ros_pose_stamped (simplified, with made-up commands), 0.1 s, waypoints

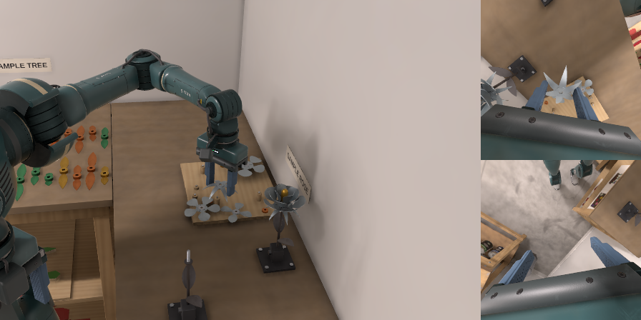R 387 -153 1241, 0 0 -100, 0 100 0, 110. L 368 440 1088, 0 0 -100, -99 12 0, 49. Base. Camera 826 -404 1800, -37 75 -55, 88 48 6
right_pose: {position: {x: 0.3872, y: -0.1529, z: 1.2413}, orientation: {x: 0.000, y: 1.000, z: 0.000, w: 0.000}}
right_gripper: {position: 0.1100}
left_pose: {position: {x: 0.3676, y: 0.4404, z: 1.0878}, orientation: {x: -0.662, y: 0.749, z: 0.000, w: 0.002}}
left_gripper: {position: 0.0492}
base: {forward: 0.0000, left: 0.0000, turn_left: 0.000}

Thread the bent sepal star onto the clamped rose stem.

right_pose: {position: {x: 0.3873, y: -0.1530, z: 1.2413}, orientation: {x: 0.000, y: 1.000, z: 0.000, w: 0.000}}
left_pose: {position: {x: 0.3935, y: 0.3363, z: 1.1276}, orientation: {x: -0.618, y: 0.786, z: 0.000, w: 0.001}}
left_gripper: {position: 0.0410}
base: {forward: 0.0001, left: -0.0002, turn_left: 0.000}
